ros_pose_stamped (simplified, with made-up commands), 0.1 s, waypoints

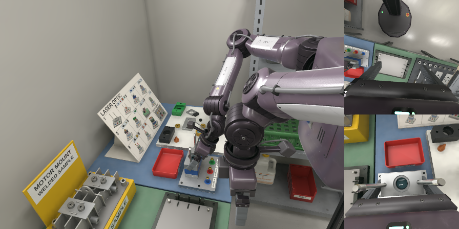R 455 -229 69, 49 -8 -87, -17 -99 0, 104. L 323 131 303, 0 0 -100, 0 100 0, 110. Base. Camera 387 491 782, 15 -82 -56, -99 -12 -9
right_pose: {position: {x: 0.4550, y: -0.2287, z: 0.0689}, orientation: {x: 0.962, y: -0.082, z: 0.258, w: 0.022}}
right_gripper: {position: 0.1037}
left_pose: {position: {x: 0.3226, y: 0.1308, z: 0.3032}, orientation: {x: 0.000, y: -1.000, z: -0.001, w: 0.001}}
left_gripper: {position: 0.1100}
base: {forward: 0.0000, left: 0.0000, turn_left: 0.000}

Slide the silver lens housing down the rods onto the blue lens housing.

right_pose: {position: {x: 0.4548, y: -0.2286, z: 0.0688}, orientation: {x: 0.963, y: -0.078, z: 0.259, w: 0.021}}
right_gripper: {position: 0.1100}
left_pose: {position: {x: 0.3231, y: 0.1308, z: 0.3029}, orientation: {x: 0.000, y: -1.000, z: -0.001, w: 0.001}}
base: {forward: -0.0001, left: 0.0001, turn_left: 0.000}
